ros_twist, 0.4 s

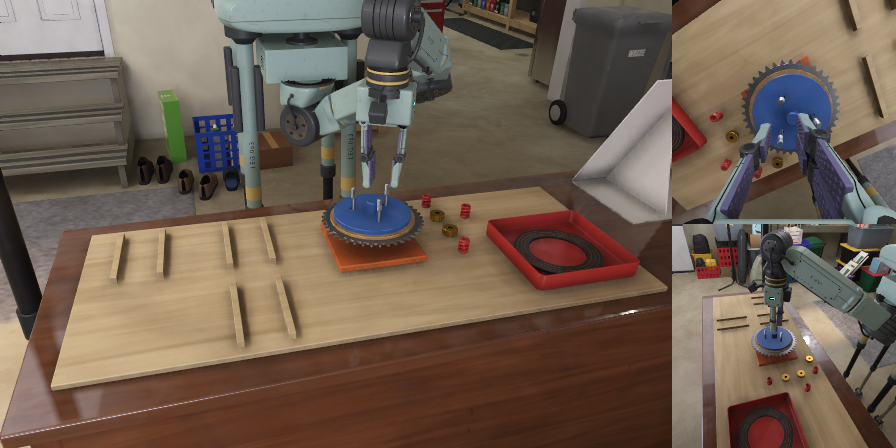R 748 17 146, 0 0 -100, -48 -88 0, 29. Base. Camera 1520 -257 520, -84 21 -50, 24 97 1

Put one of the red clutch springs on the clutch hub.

twist: {linear: {x: 0.074, y: 0.194, z: -0.026}, angular: {x: -0.01, y: 0.00, z: 0.43}}
gripper: {position: 0.029}
cmd_vel: {linear: {x: 0.000, y: 0.000}, angular: {z: 0.000}}
